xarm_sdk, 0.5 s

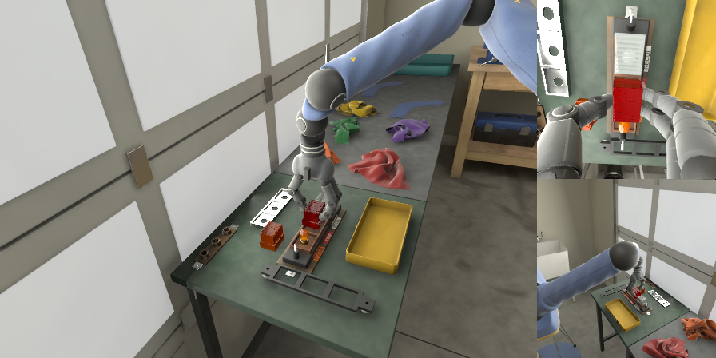R 745 -158 901, 0 -1 -100, -99 -11 0, 38, tips 0 -30 176, 15 30 178, -15 30 178. Base. Camera 373 521 1465, 52 -68 -51, -82 -57 -9
arm.set_servo_cartesian([745.0, -157.7, 900.6, 179.9, -0.4, -83.6])
arm.set_gripper_position(211)
arm.move_thumb(0.0, -30.2, 175.9)
arm.move_index(15.2, 30.0, 178.2)
arm.move_middle(-15.2, 30.3, 178.0)
base.move(0.0, 0.0, 0.0)

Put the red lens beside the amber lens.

arm.set_servo_cartesian([770.2, -123.9, 958.2, 179.8, -0.5, -83.6])
arm.set_gripper_position(128)
arm.move_thumb(0.0, -16.6, 172.3)
arm.move_index(15.2, 18.0, 175.2)
arm.move_middle(-15.2, 18.2, 175.0)
base.move(0.1, 0.1, 0.0)
